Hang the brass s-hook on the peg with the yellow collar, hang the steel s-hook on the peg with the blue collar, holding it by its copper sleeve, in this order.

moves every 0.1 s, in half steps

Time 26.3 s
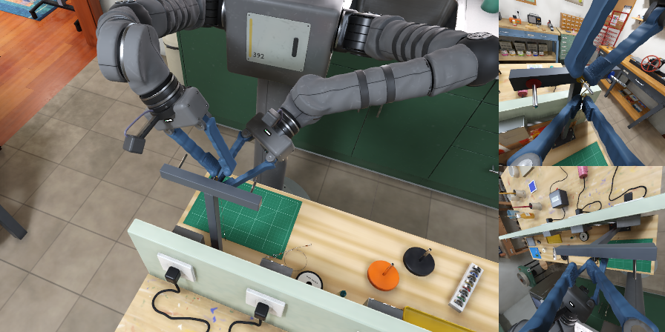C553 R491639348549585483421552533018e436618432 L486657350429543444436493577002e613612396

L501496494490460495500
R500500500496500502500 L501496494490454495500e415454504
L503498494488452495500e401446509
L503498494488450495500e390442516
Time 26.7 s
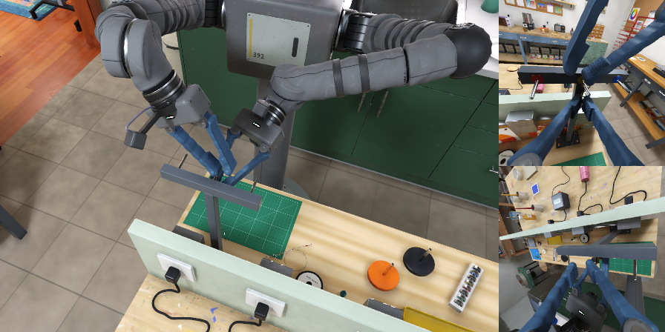C553 R491638348548585480421552532018e435618433 L486657349445541427420498560002e602606396

L503500494488450495500e384446522
L503498494490452495500
L502500496493458493500
L502498498494470495500
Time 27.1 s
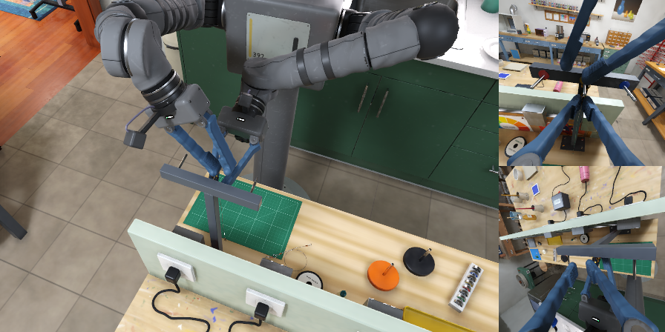C553 R491638348548585480421552532018e435618433 L486657348468538413407504536002e583598400

hold
hold
hold
hold
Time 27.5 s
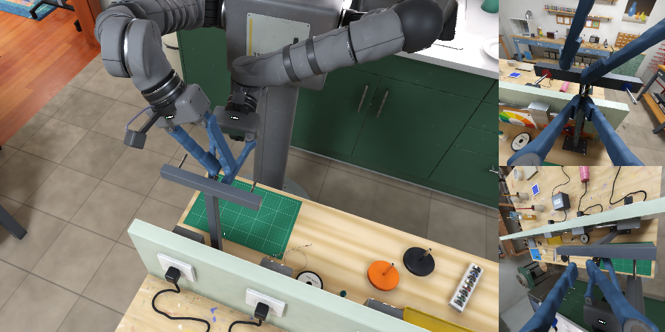C553 R491638348548585480421552532018e435618433 L486657348474537411405505529002e578596401

hold
hold
hold
hold
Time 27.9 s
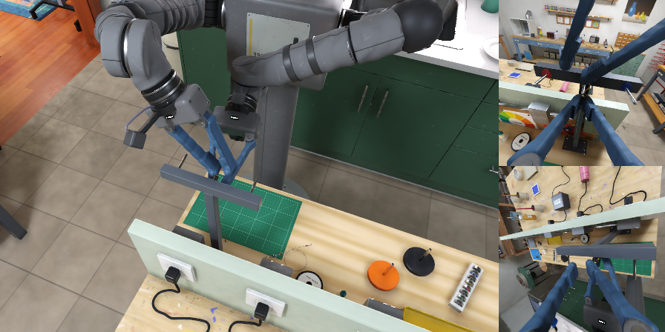C553 R491638348548585480421552532018e435618433 L486657348474537411405505529002e578596401

hold
hold
R500502500 L500500498493508507500e512502497
R500504500 L500500498489512513500e511486509
R502506500 L500502500489512513500e509480515
